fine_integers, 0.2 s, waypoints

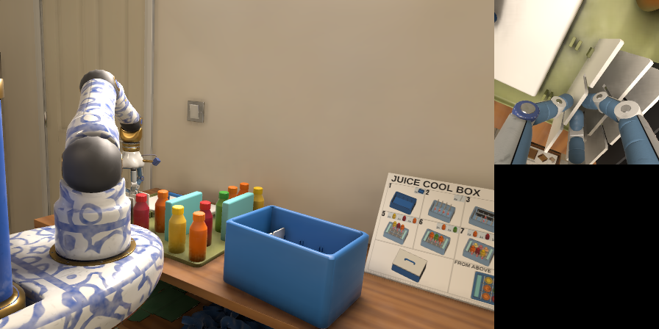R 515 407 98, 0 0 -100, -100 -1 0, 12, tips 0 -13 147, 13 8 146, -12 7 146. Base. Camera -398 -620 493, 84 51 -20, 53 -85 6
51511,40727,9777,-22283,22070,19,1189,0,-1346,14679,1271,756,14614,-1174,685,14631,0,0,0

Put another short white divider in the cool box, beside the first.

51590,40746,9754,-22270,22083,-3,420,0,-853,14669,972,555,14665,-880,542,14628,-6,-15,-1
